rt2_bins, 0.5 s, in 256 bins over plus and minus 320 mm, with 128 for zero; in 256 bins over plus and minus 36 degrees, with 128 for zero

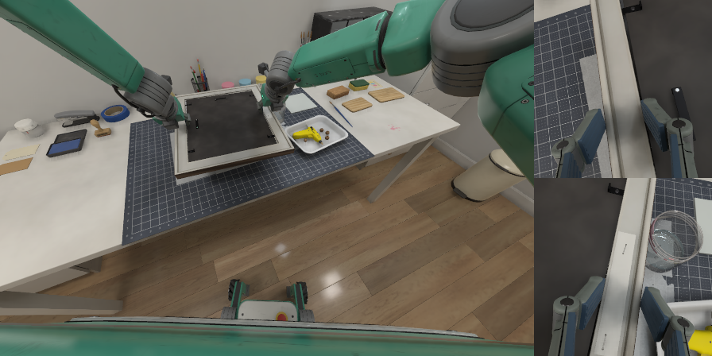R 726 21 910, 59 20 -78, 32 -95 0, 38. L 624 317 910, 58 20 -79, 33 -94 0, 38. Base. Camera 121 5 1278, 60 2 -80, 3 -100 0

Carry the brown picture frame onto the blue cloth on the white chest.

0 100 100 136 128 127 90 194 123 106 136 130 128 89 255 128 128 128
